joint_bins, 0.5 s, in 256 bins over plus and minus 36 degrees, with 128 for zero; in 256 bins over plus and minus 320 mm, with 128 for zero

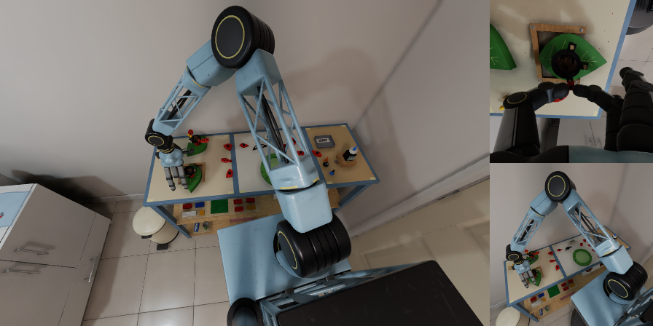R joints -6 51 42 108 -51 43 -94, 568 376 962, 0 -2 -100, -99 15 0, 5, tips 0 -16 158, 30 95 176, 0 12 160, -30 96 176. Torso joints 634. Camera 8 185 1773, 53 -14 -83, -25 -97 0

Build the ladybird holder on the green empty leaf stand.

126 130 125 128 124 124 131 0 128 128 128 128 128 128 128 128 128 128 128 128 128
